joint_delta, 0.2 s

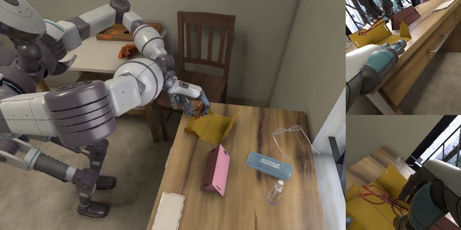R joints 146 22 -119 116 49 -81 111, 749 15 864, 22 -11 -97, 96 -14 23, 36, tips 21 29 154, 30 85 154, 6 86 154. L joints 121 68 -112 117 96 -18 -10, 638 177 714, -1 -30 -95, -65 73 -23, 35, tips 73 -128 91, 37 -178 119, 7 -190 125. Torso joints 291. Base. Camera 766 -667 1548, -12 69 -71, 99 8 -10

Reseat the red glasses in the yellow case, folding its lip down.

R500500500500500500500485t501506499i500497499m501498500 L519495497495528464488497t500500500i500501500m498507508 B500500500
